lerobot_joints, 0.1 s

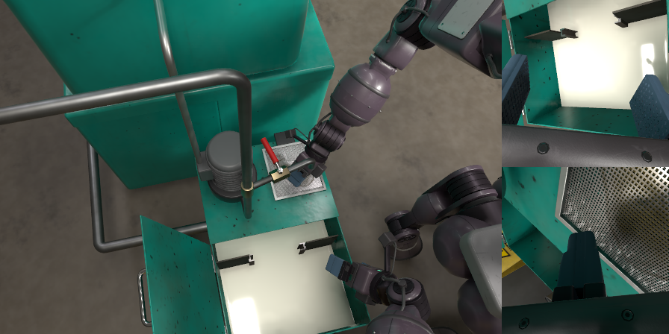R joints 25 57 -31 89 17 -6 -69, 512 -373 368, 56 32 -77, -64 -42 -64, 0. L joints 108 27 -122 110 -8 -57 42, 474 -84 498, 34 -57 -75, -79 26 -56, 94. Torso joints 32. Camera 727 12 1427, -8 -39 -92, -98 22 0
{"right_j1.pos": 25.2, "right_j2.pos": 56.6, "right_j3.pos": -31.0, "right_j4.pos": 89.0, "right_j5.pos": 17.1, "right_j6.pos": -5.7, "right_j7.pos": -69.2, "right_grip.pos": 0, "left_j1.pos": 108.1, "left_j2.pos": 27.0, "left_j3.pos": -122.2, "left_j4.pos": 110.3, "left_j5.pos": -7.8, "left_j6.pos": -56.7, "left_j7.pos": 42.3, "left_grip.pos": 100, "t1.pos": 31.6}

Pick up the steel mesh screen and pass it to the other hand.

{"right_j1.pos": 25.2, "right_j2.pos": 56.1, "right_j3.pos": -31.3, "right_j4.pos": 88.1, "right_j5.pos": 16.8, "right_j6.pos": -5.0, "right_j7.pos": -69.3, "right_grip.pos": 0, "left_j1.pos": 108.1, "left_j2.pos": 27.0, "left_j3.pos": -122.2, "left_j4.pos": 110.3, "left_j5.pos": -7.8, "left_j6.pos": -56.7, "left_j7.pos": 42.3, "left_grip.pos": 100, "t1.pos": 31.6}
